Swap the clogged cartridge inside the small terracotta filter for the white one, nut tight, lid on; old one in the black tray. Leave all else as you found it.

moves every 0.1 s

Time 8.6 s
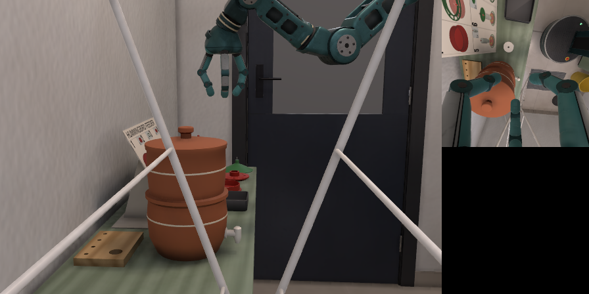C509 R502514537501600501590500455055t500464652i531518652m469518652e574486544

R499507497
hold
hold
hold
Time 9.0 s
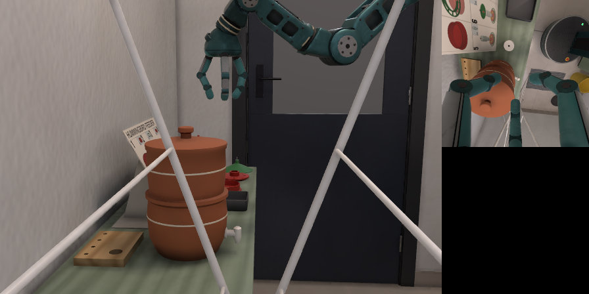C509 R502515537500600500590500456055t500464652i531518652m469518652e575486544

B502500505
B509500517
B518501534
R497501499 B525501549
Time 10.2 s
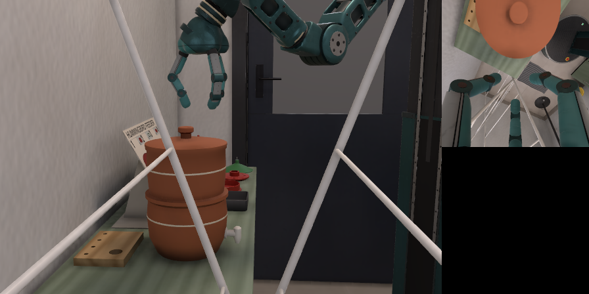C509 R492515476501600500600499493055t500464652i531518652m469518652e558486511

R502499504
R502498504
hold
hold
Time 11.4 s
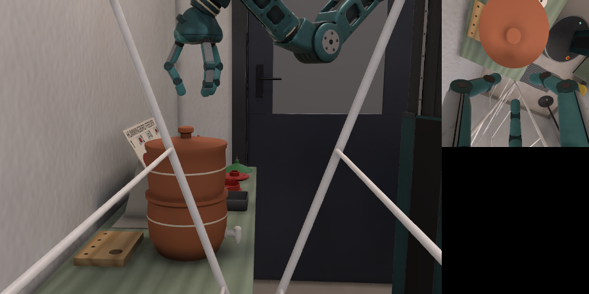C509 R488509489500600500599500484055t500464652i531518652m469518652e555485514

R481494546500510500500
R481505544500510500500
R487515532501508500500
R493519518501504500500
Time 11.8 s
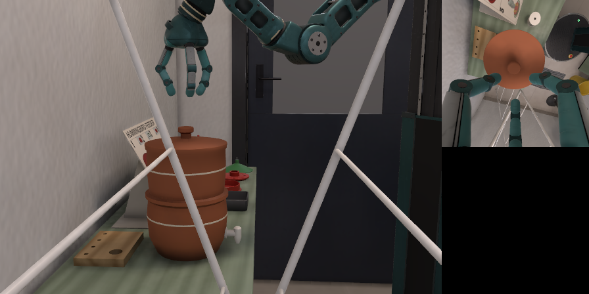C509 R481512505500600500596499472055t500464652i531518652m469518652e551486522

R497514507
R499505501500501500500
hold
hold
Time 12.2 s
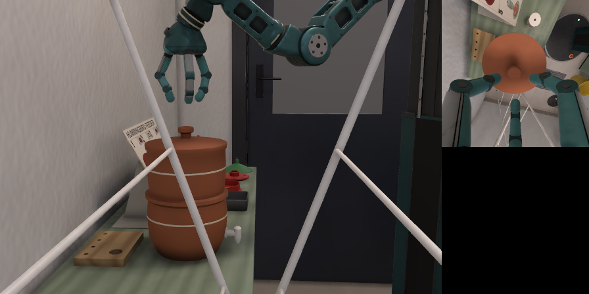C509 R481515506501600500596499471055t500464652i531518652m469518652e551487524

R500509500t500502500i499499500m501499500
R500519499t500504499i496498499m504498499
R500525498t500502500i499499500m501499500
R500526498500499501500t500504499i495497499m505497499
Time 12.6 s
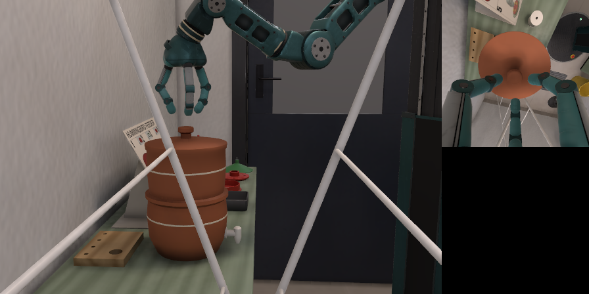C509 R481523505501600500596499471050t500467652i529517652m471517652e553489524

R500524499t500499501i501501501m499501501
R500521500
R500518500
R500515500t500499500
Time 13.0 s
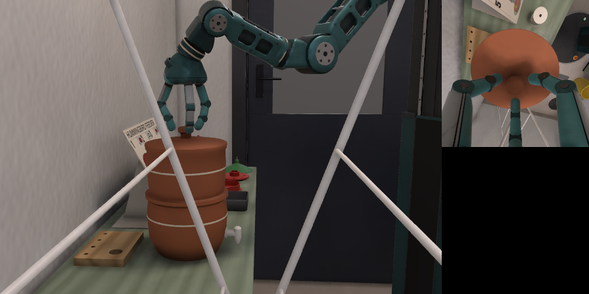C509 R481531505500600500596500471051t500466653i529517652m471517652e556491525

R500509500
hold
hold
hold
Rt500506500i496497500m504497500
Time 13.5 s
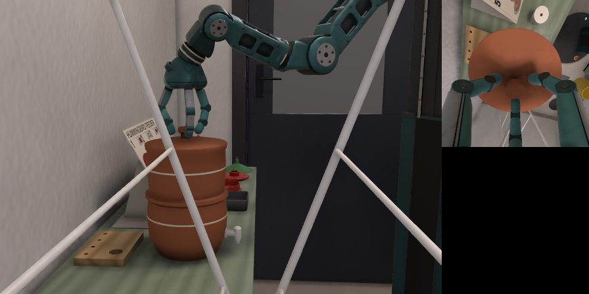C509 R481533505500600500596500471052t500465653i530517653m470517653e556492525

hold
Ri496497500m504497500
Rt500506500i496497500m504497500
Rt500505500i496497500m504497500
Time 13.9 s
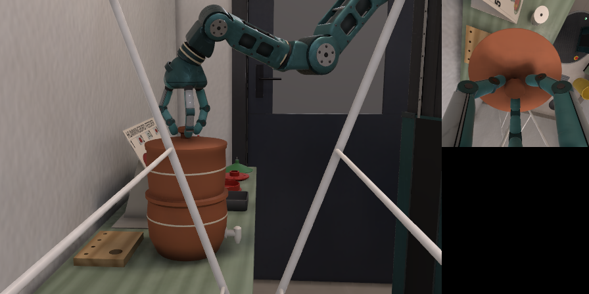C509 R481533505500600500596500471040t500472653i525514653m475514653e556492525

Rt500505500i496497500m504497500
Rt500501500i495497500m505497500
Ri495497500m505497500
Rt500505498i496497498m505497498
Rt500514495i486492493m514492493
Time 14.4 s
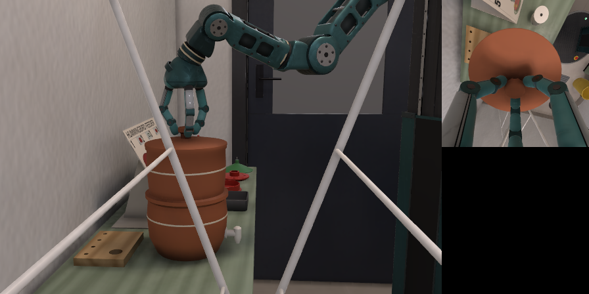C509 R481533505500600500596500471032t500475653i521512653m479512653e556492525

Rt500522490i477487486m523486486
Rt500524489i474485484m526485484
R500494500
R500483500t500522489
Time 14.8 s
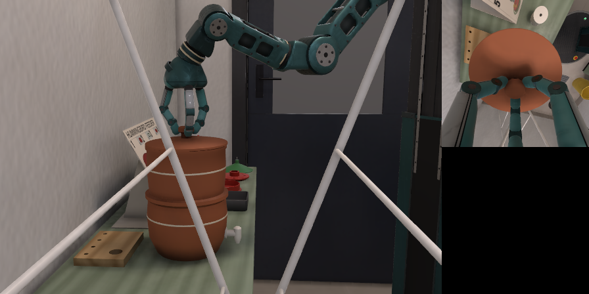C509 R481533505500600500596500471029t500477653i520511652m480511652e556492525

R501471496500499500500
R504462491500497500500
R509462480500493500500
R514467467500489500500
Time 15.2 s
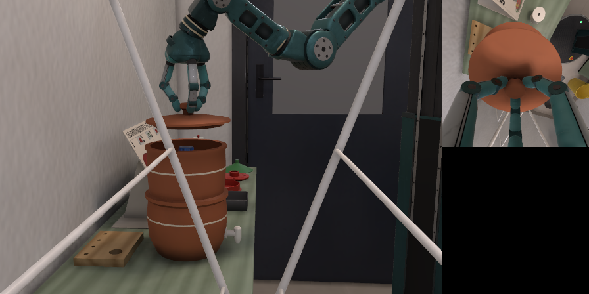C509 R483518499500600500598500479029t500477652i520511652m480511652e554489522

R519476456500487500500
R521486451500485500500
R522498450500484500500
R521506451500483500500
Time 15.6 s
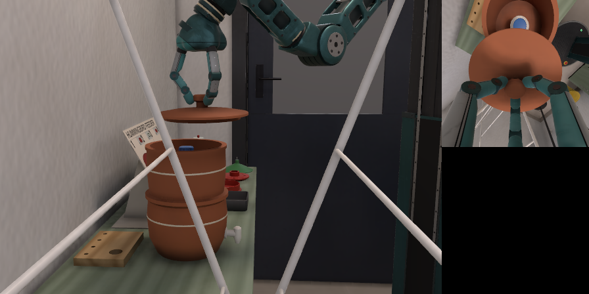C509 R491514480500600500600500499029t500477652i520511652m480511652e557487513

R520515453500483500500
R517524457499484500500
R514532465499485500500
R509538475499487500500
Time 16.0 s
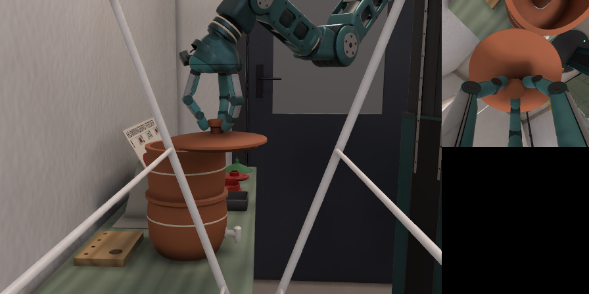C509 R499527460500600501597500526029t500477652i520511652m480511652e562487507

R504542486499489500500
R501543494499490500500
R499543499499491500500
R498544501499492501500
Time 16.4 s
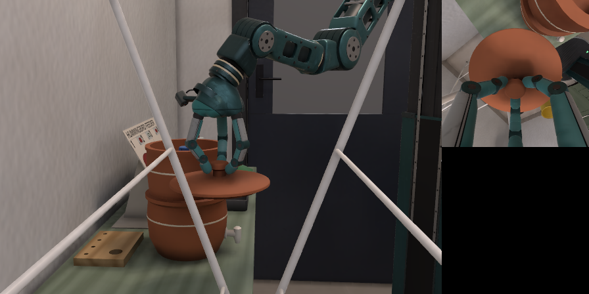C509 R499546457501600500592499540029t500477652i520511652m480511652e564489508

R499544502499493501500
R499544503500494501500i476485485m525484484
R499540502500495500500i476485485m525484484
R498533502499496500500i476485485m525484484
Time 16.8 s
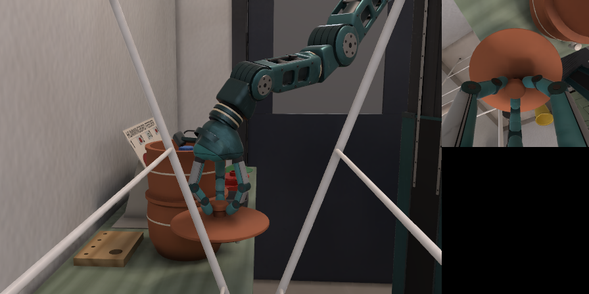C509 R499565457501600501588499548029t500477652i520511652m480511652e562487507

R498521501i476485485m525484484
R499508501499499501500i476485485m525484484
Ri476484485m525484484
Ri476484485m525484484
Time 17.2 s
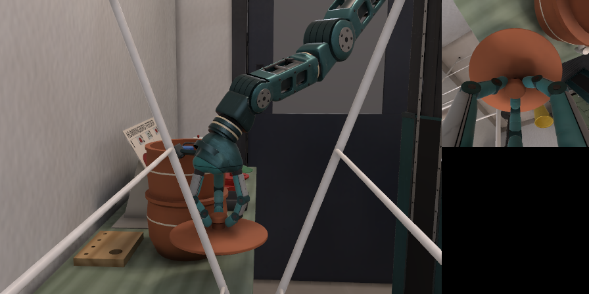C509 R499569457500600500587500550029t500477652i520511652m480511652e560485506

Ri476484485m525484484
Ri476484485m525484484
R500499500i476484485m525484484
R500503500i476484485m524484484e500504500
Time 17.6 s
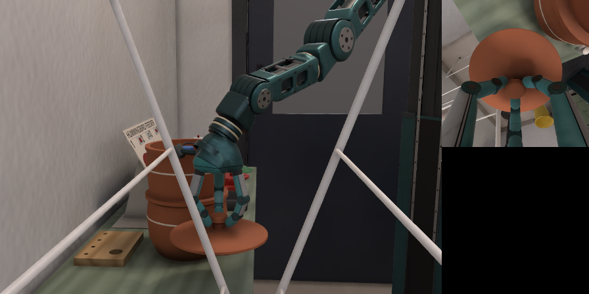C509 R499570457500600500587500549029t500477652i520511652m480511652e560485506

R500509500i476484485m524484484e500512500
R500516500i476484485m524484484e499517499
R500523500i476484485m524484484e496515497
R500524500i476484485m524484484e495513496
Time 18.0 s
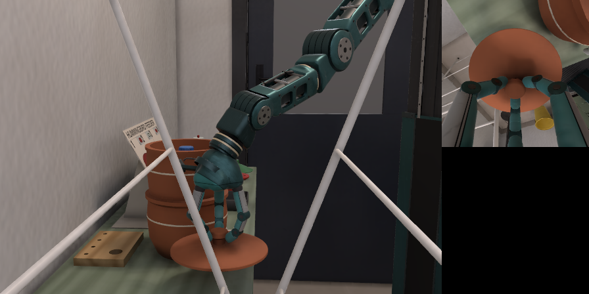C509 R499577457500600500587500549029t500477652i520511652m480511652e559490505

R500520500i476484485m524484484e498516498
R499516500i476484485m524484484e499518499
R500516500i476484485m524484484e500519500
R500515500i476484485m524484484e501521501
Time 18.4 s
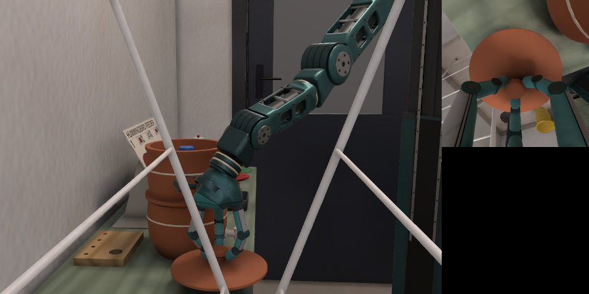C509 R499587458500600500587500549029t500477652i520511652m480511652e559497505

R500516500i476484485m524484484e501521501
R500517500i476484485m524483484e500520500
R500514500i476484485m524483484e503524502
R500506500i476484485m524483484e505523504
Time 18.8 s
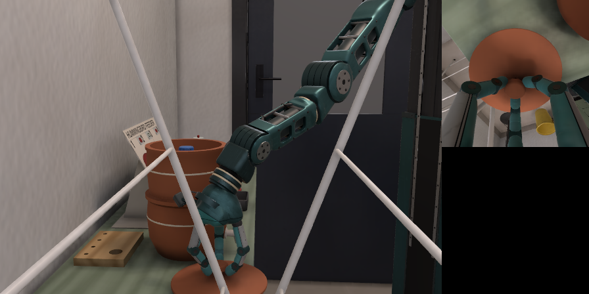C509 R499594457500600500587500549029t500477652i520511652m480511652e559507505

Ri476484485m524483484e503511501
Ri476484485m524483484
Ri476484485m524483484
Ri476484484m524483484
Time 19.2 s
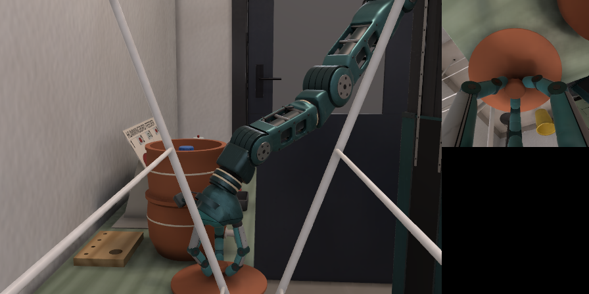C509 R499594458500600500587500549029t500477652i520511652m480511652e560510506

R500500500t500520491i478485487m522485487
Rt500509496i490493495m510493495
R500500500500501500500t500499500i500500501m500500501
Rt500499500i501500500m499500500
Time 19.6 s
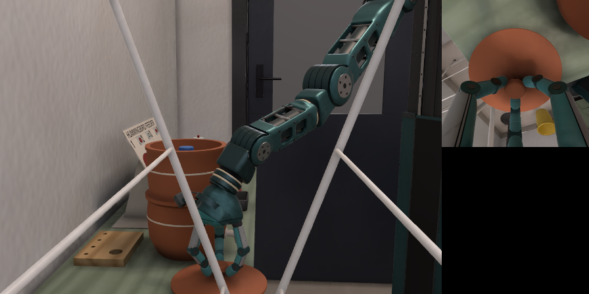C509 R499594458500600500587500549032t500475653i521512653m479512653e560509506

Rt500499500i501501500m499501500
Rt500498500i501501499m499501499
R500500500500501500500t500496499i503502499m497502499
R500499500t500491500i509505500m491505500
R501498500500499500500t500492500
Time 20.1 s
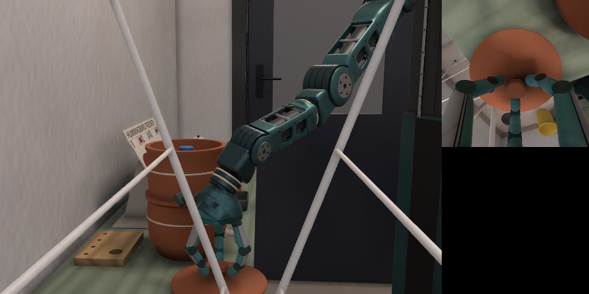C509 R499594457500600500588500548046t500468652i527515652m473515652e560509506

R501498501m494503500
Ri502501500m498501500
R500499500
hold
hold
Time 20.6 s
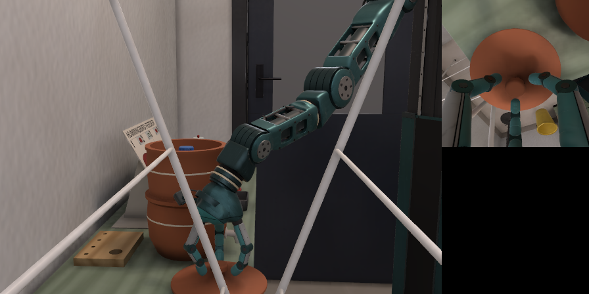C509 R499593457500600500587500549053t500465653i530518652m470518652e561510506

R500498500
R500491500e499491500
R500483500e499481499
R500476500e500479501
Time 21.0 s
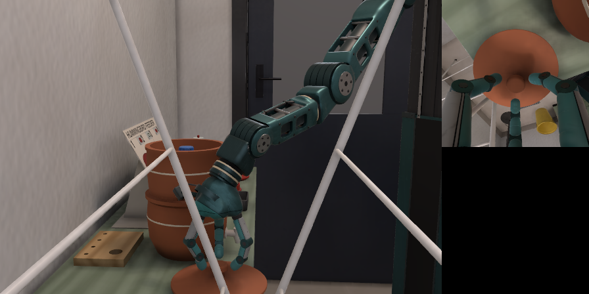C509 R499589457500600500587500549053t500465653i530518652m470518652e561507506

R501473501e503483503
R501474501e502481502
R500478500e499478500
R500479500e499478499
